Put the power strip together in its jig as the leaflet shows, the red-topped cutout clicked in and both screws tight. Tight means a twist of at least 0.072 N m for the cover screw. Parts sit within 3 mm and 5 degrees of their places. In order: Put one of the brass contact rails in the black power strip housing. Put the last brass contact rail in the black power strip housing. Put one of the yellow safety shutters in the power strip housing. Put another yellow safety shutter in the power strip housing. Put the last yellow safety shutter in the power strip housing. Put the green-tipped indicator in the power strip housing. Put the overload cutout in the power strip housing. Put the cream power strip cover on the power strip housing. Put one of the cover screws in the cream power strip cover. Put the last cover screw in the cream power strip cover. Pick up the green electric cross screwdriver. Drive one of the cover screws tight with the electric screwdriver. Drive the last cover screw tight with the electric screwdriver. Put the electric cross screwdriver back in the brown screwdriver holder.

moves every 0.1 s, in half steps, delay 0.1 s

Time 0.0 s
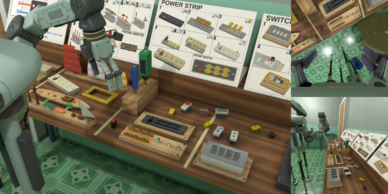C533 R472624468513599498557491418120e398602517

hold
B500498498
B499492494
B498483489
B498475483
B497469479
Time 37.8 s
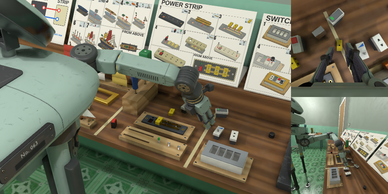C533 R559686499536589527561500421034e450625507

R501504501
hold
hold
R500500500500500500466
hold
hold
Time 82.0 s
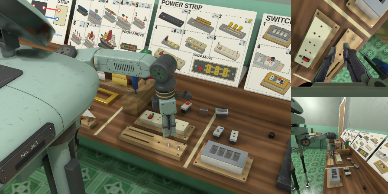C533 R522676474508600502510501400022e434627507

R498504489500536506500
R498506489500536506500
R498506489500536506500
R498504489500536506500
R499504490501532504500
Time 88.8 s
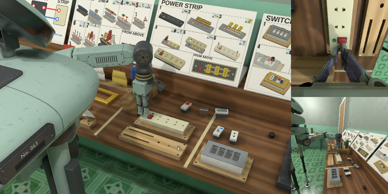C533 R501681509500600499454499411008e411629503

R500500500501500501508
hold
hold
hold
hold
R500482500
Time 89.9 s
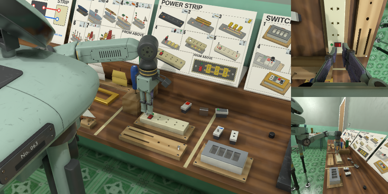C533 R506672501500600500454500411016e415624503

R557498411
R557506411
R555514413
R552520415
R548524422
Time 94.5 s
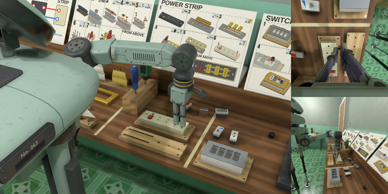C533 R534671483499600499453499412008e447619506

R509520533
R505518514
hold
hold
R500500500
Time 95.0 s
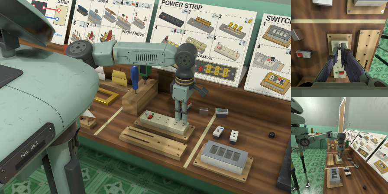C533 R536675491500600500453500412008e447621506

hold
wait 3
R499508499
R499516499
hold
hold
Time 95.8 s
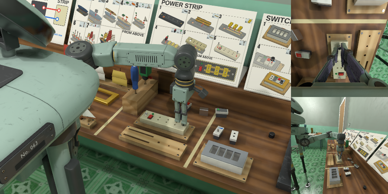C533 R535677491500600500453500412008e447622506

R500500500
hold
R500502500
R500508500
R500514500
R500516500
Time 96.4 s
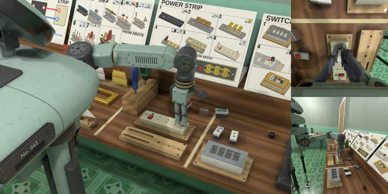C533 R535678491500600500453500412008e447623506

R500516500
hold
hold
R500500500
hold
R500500500500500500510
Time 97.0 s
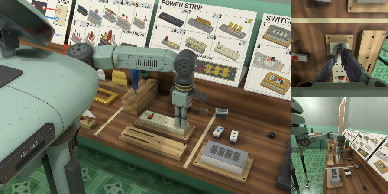C533 R535681491500600500453500412008e447624507

R500500500500500500508
hold
hold
hold
hold
R500482500
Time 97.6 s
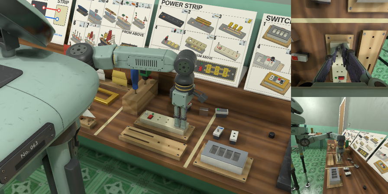C533 R535681491500600500453500412016e447624507

R499462501
R494438508501506501500
R488420517503514503500
R485406522504520504500
R482402528504522504540
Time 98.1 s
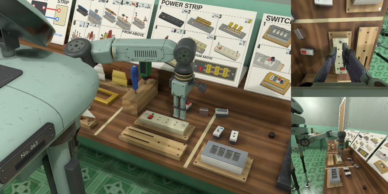C533 R534669493499600501449500414016e446618505

R482404528504522504540
R481406526503522506540
R481412529505522506540
R479420530505524506533
R478430532505526506500
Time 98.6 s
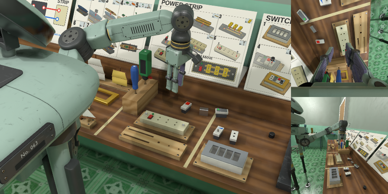C533 R529643501496600505432501427040e445607501

R478440535507526504500
R476454536507528504500
R475462537507530504500
R475474540510530505500
R475482540510530505500
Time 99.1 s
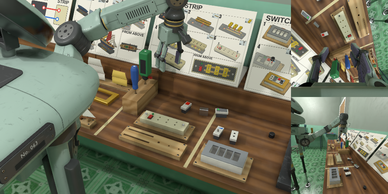C533 R523627510494599512415501447064e443602499

R472490543510532505500
R470496544508534503500
R472500543510534502500
R472500543510534502500
R473502542510534502500
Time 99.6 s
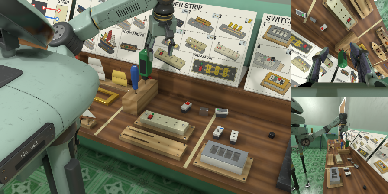C533 R515625521496598522403502475064e435603499

R472504543510534502500
R473506544510534502500
R472506543510536502500
R472506543510534502500
R470508544510534499500
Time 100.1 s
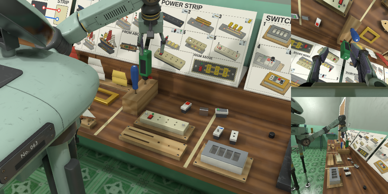C533 R508626533504595530400501508064e425607500

R473510542510534499500
R473512542510532499500e462534503
R476510539507530499500e467534503
R481510532507524499500
R485508522504518499500
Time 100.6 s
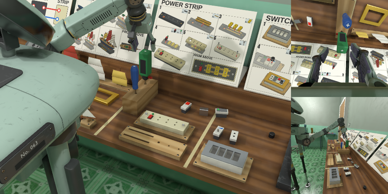C533 R500629545516592535408500540064e413616500

R490504512503510500500
R497502506501504499500
hold
R500500500500500500500
hold
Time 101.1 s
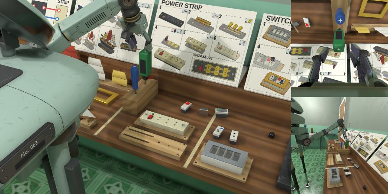C533 R498630548519591536411500546064e412618500

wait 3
R504514504
R507530510
R511542514
R511544517
R511546517
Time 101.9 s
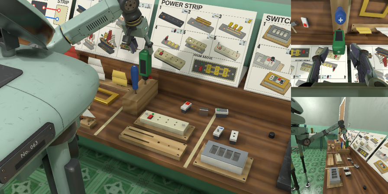C533 R499635549519591536411500546064e412620501

R509544516
R508536514
R505524509
R503512506
R501504501
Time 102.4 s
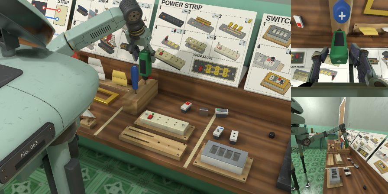C533 R502645553519591536411500546064e412625503

hold
R500500500500500500460
R500500500500500500460
R500500500500500500460
R500500500500500500460
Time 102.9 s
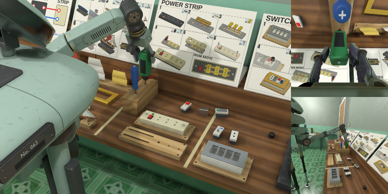C533 R502646554519591536411500546055e412626503

R500500500500500500460
R500500500500500500460
R500500500500500500490
R500500500500500500490
R500500500500500500490
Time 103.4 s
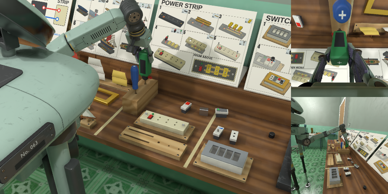C533 R502646554519591536411500546042e412626503

hold
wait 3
R500480500
R500458500
R499430499
R499412496e523458495
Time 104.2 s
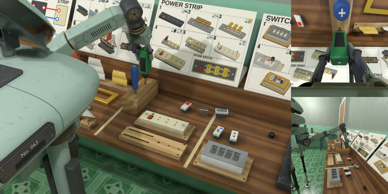C533 R502640554519591536411500546042e414621502

R500406486
R501410472
R500418453
R501422434
R501448417
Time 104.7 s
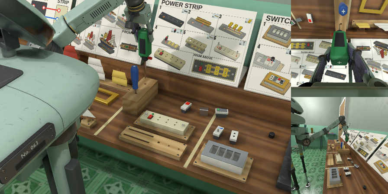C533 R502619548519591536411500546042e418611500

R500474407
R500500401
R502520402
R501544411e466498488
R499564426e465502489
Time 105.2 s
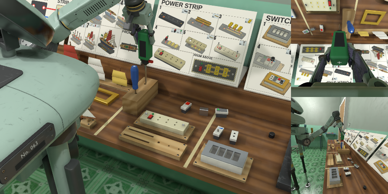C533 R502613523519591537411500546042e414606496

R499574441e470516498
R500572456
R501554477
R499536490
R500516497
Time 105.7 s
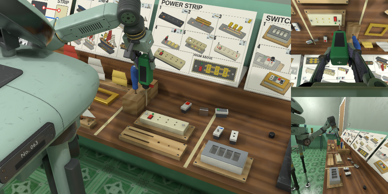C533 R503631509519591537411500546042e408609496

hold
R500498500
hold
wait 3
R499506499
R497514497497500500500
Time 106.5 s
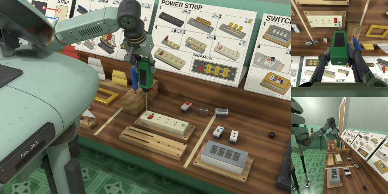C533 R503633509519591536411500546042e408610496

R496518498
R499516499
R499512499
R499510499
R500510500
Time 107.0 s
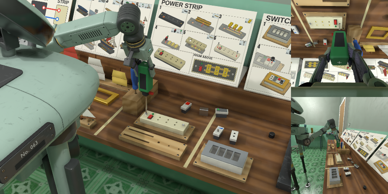C533 R502637508519591536411501546042e406613496

hold
hold
hold
hold
hold
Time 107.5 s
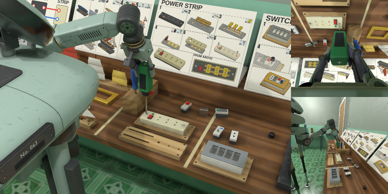C533 R502637508519591536411501546042e406613496

hold
hold
hold
hold
hold
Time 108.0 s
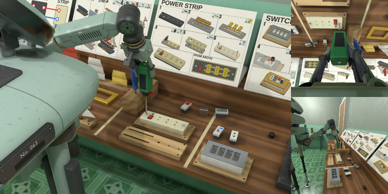C533 R502637508519591536411501546042e406613496

hold
hold
R500508500
hold
hold
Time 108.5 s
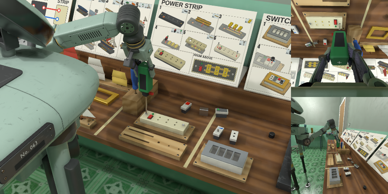C533 R502637508519591536411501546042e406613496

R500508500
hold
hold
R500508500
hold
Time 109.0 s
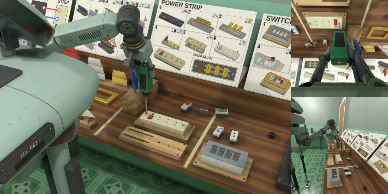C533 R502637508519591536411501546042e406613496

hold
hold
R500508500
hold
hold
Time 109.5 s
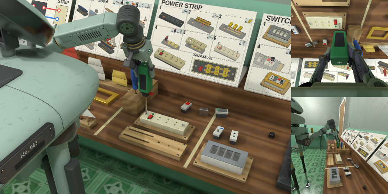C533 R502637508519591536411501546042e406613496

hold
R500508500
hold
hold
hold
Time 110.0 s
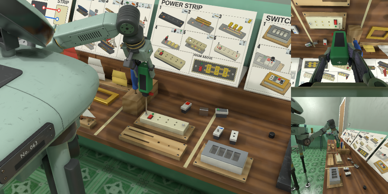C533 R502637508519591536411501546042e406613496

R500508500
hold
hold
hold
hold
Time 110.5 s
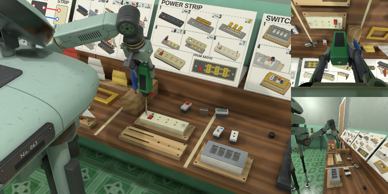C533 R502637508519591536411501546042e406613496

hold
hold
R500510500
R501510499500504503500
hold
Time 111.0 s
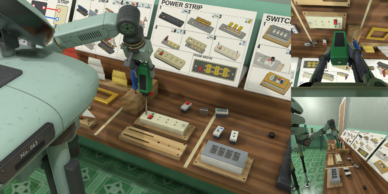C533 R502637509519591536410501544042e406613496

hold
R500510500
hold
hold
hold
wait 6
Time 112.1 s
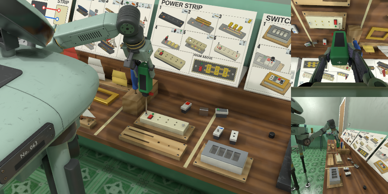C533 R502637508519591536411501545042e406613496

R500506500
R500502500
R500502500500502503500
R500500500500498503500
R500500500500494503500
R500498500499490501500
R500496500
